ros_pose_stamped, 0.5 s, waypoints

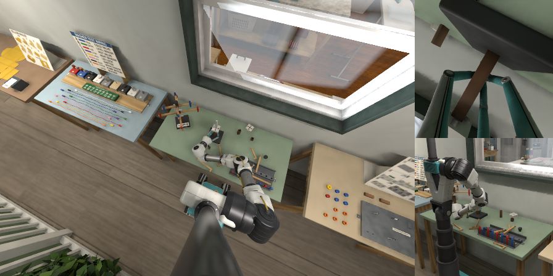R 577 156 62, 94 -20 -26, 20 98 -1, 24, tips 0 0 193, -23 -6 189, 27 -17 181. Base. Camera 40 18 1179, 35 15 -92, 39 -92 0
pose: {position: {x: 0.5767, y: 0.1560, z: 0.0621}, orientation: {x: 0.076, y: 0.791, z: -0.065, w: 0.604}}
gripper: {position: 0.0240}
thumb: {thumb_x: 0.0000, thumb_y: -0.0003, thumb_z: 0.1928}
index: {index_x: -0.0227, index_y: -0.0059, index_z: 0.1886}
middle: {middle_x: 0.0269, middle_y: -0.0165, middle_z: 0.1811}
base: {forward: 0.0000, left: 0.0000, turn_left: 0.000}

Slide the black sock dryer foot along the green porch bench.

pose: {position: {x: 0.5273, y: 0.1808, z: 0.0612}, orientation: {x: 0.082, y: 0.791, z: -0.063, w: 0.604}}
gripper: {position: 0.0663}
thumb: {thumb_x: 0.0000, thumb_y: 0.0232, thumb_z: 0.1817}
index: {index_x: -0.0437, index_y: -0.0254, index_z: 0.1705}
middle: {middle_x: 0.0394, middle_y: -0.0229, middle_z: 0.1746}
base: {forward: 0.0000, left: 0.0003, turn_left: 0.000}
